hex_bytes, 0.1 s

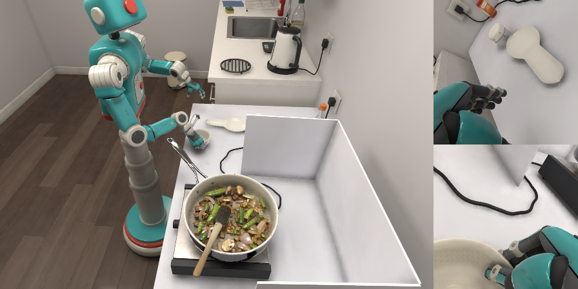R -54 777 872, 30 89 34, 58 12 -81, 0, tips 11 24 82, 15 33 83, 2 31 81, -8 26 79, -17 30 72. L -101 698 1138, 0 100 0, -100 0 5, 63, tips 10 8 81, 14 -69 82, 3 -70 83, -8 -70 80, -19 -69 68. Camera 813, 1 66 75, 100 -1 0

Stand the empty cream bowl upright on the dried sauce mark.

800800800800800800F088027E380480381D8017FC81A8007F38188027F381A80D800800800800800800000800800800800800800800800800800800800800800800
